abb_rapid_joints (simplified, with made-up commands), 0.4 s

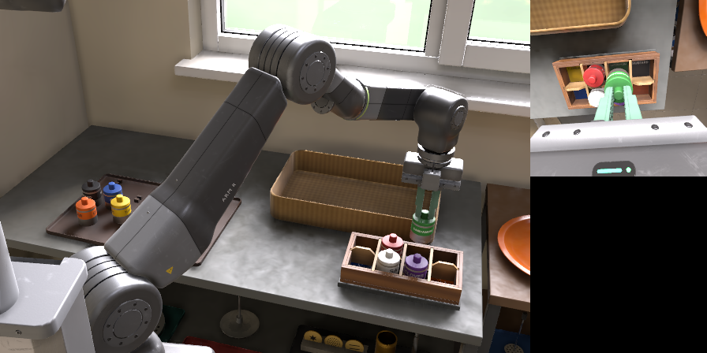R joints 42 59 48 0 73 -32, 516 -504 161, 0 0 -100, -19 -98 0, 14. Torso joints 479. Base. Camera -540 -289 858, 85 9 -51, 11 -99 0
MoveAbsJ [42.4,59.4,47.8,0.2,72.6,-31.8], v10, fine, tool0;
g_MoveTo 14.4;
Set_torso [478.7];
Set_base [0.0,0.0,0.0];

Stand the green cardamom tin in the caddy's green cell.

MoveAbsJ [42.4,60.1,48.0,0.2,71.8,-31.8], v10, fine, tool0;
g_MoveTo 0.3;
Set_base [0.0,-0.1,0.0];
